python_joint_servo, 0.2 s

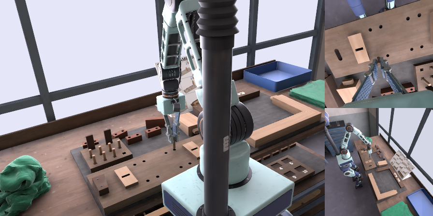R joints 5 25 -10 124 9 33 -17, 404 -95 104, -2 1 -100, 10 100 1, 11. Torso joints 375. Base. Camera -449 490 731, 76 -49 -43, -56 -82 -7
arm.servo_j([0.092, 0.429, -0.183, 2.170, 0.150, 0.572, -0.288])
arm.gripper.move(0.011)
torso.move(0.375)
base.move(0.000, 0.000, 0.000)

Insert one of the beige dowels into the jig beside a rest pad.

arm.servo_j([0.092, 0.434, -0.182, 2.171, 0.151, 0.565, -0.288])
arm.gripper.move(0.000)
